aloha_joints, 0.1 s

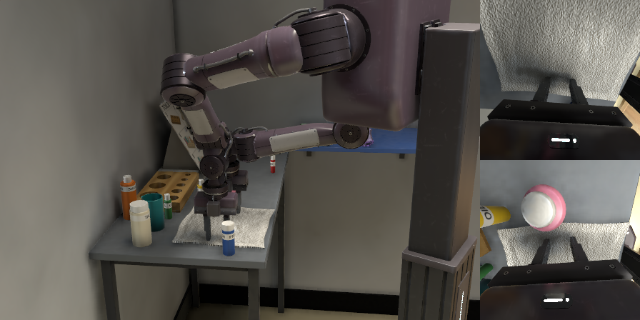R joints 21 -7 -23 60 22 -81 64, 534 -81 17, 4 -8 -100, -88 -47 0, 40. L joints 76 14 -124 75 -50 -5 92, 452 82 16, 0 0 -100, -88 -47 0, 38. Torso joints 867. Base. Camera -411 1115 688, 57 -76 -32, -80 -60 -2
[1.322, 0.240, -2.166, 1.317, -0.880, -0.088, 1.613, 0.35, 0.359, -0.128, -0.403, 1.049, 0.390, -1.406, 1.116, 0.37, 0.867, 0.000, 0.000, 0.000]

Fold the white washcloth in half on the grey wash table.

[1.320, 0.240, -2.167, 1.315, -0.879, -0.087, 1.612, 0.35, 0.360, -0.129, -0.402, 1.045, 0.390, -1.405, 1.116, 0.34, 0.867, 0.000, 0.000, 0.000]
